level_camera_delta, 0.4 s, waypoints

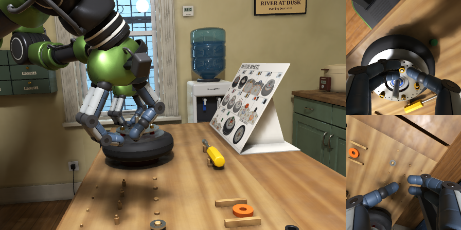R -76 115 413, 0 100 0, -81 0 -59, 16, tips 0 -17 130, 12 16 131, -12 16 131. L -133 177 817, 0 100 -1, 62 1 79, 10, tips 0 14 130, 12 -13 131, -12 -13 131. Base. Camera 284, -1 18 98, 100 4 0

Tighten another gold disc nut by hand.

R500500500500500500501t500501500i500500500m500500500 L499500501501438500499t500500500i500500500m500500500
